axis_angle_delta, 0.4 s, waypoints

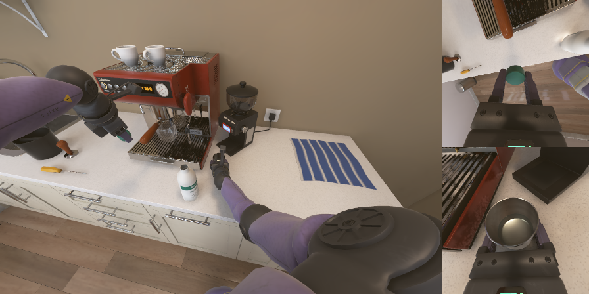R 497 -308 19, 80 -43 -42, -47 -88 0, 55. L 532 -6 290, 40 -14 -90, -88 -33 -34, 31. Camera 96 -49 544, 62 -42 -67, -56 -83 0

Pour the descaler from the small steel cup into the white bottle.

right position: -0.4 0.3 3.7; rotation: -0.71 -0.70 0.04 0.1; gripper: 4.9
left position: 0.0 0.0 0.0; gripper: 0.0
